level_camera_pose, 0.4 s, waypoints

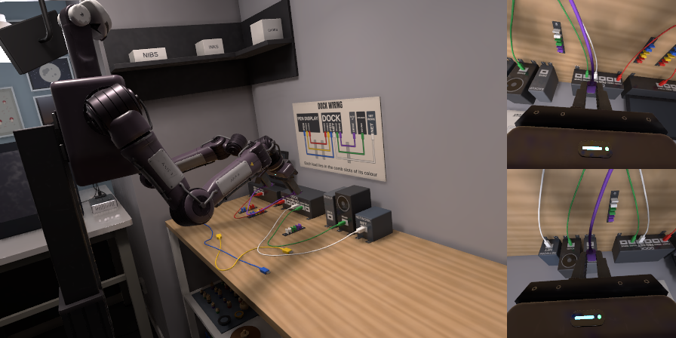R 94 366 1191, 44 86 28, -54 0 84, 17. L -4 366 1343, 43 86 27, -54 0 84, 17. Base. Camera 554, -3 22 98, 99 15 0
R523591548544586528446500584017 L499592586543586527446500584017 B500500500

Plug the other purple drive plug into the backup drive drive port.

R523591548544586528446500584000 L499592586543586527446500584000 B508510469
